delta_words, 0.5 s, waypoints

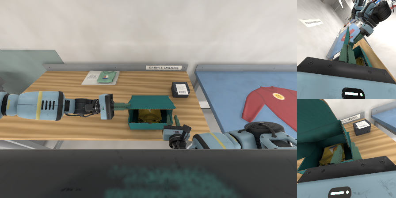R 124 477 273, 3 24 97, 100 5 -4, 29. L -96 387 280, 100 1 1, 0 79 -61, 2. Base. Head 0 50. Camera 626, 0 76 64, 100 0 0

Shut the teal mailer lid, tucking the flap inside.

R right 18 up 2 near 4 tipnear 2 ccw 3 tipright 3 L down 5 near 3 tipaway 6 open 1 B500500500
